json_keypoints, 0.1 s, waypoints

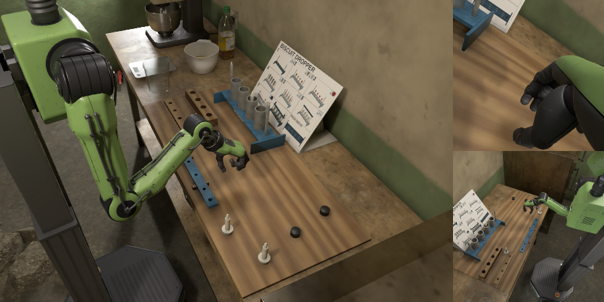R 425 -217 138, 0 0 -100, 97 -24 0, 33, tips 15 23 125, 24 71 125, 6 71 126, -10 40 66. Base. Camera -43 -933 969, 40 63 -66, 85 -53 0
{"arm": {"points": [425.5, -216.9, 258.1, 399.4, -210.8, 138.1, 451.2, -223.3, 138.0], "thumb": [15.1, 22.7, 124.8], "index": [24.0, 71.1, 125.1], "middle": [6.1, 70.9, 125.7], "ring": [-9.9, 40.2, 66.1]}, "base": [0.0, 0.0, 0.000]}

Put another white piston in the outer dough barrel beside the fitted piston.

{"arm": {"points": [425.3, -216.9, 258.2, 399.2, -210.7, 138.2, 451.1, -223.2, 138.2], "thumb": [15.2, 22.6, 124.8], "index": [23.9, 71.1, 125.8], "ring": [-9.9, 40.7, 66.1]}, "base": [0.0, 0.0, -0.056]}
